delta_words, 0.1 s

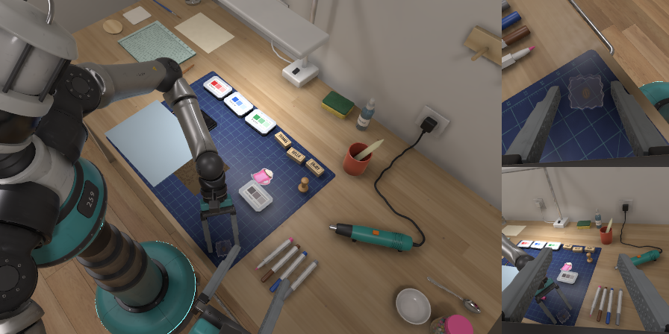R 11 559 152, 41 34 85, 83 26 -50, 80. L -75 951 327, 13 76 -64, -98 -2 -22, 62. Camera 975, 0 86 52, 100 0 0

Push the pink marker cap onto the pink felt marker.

R right 0 L right 0 tipaway 0
